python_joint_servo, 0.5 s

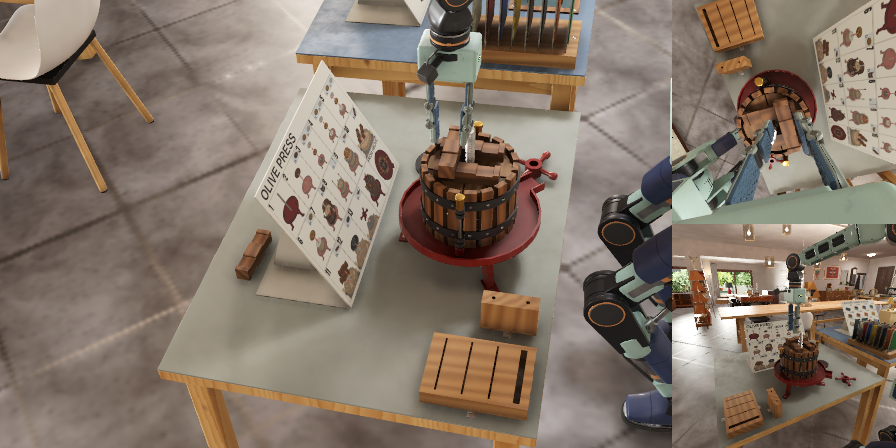R joints -40 31 -7 78 5 71 -58, 486 323 308, 0 2 -100, 100 -1 0, 37. Torso joints 317. Base. Camera 270 1527 1274, 25 -68 -69, -96 -26 -9
arm.servo_j([-0.695, 0.534, -0.129, 1.358, 0.084, 1.240, -1.006])
arm.gripper.move(0.037)
torso.move(0.317)
base.move(0.000, 0.000, 0.000)

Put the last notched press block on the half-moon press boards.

arm.servo_j([-0.696, 0.534, -0.129, 1.357, 0.084, 1.240, -1.006])
base.move(0.010, 0.022, 0.000)
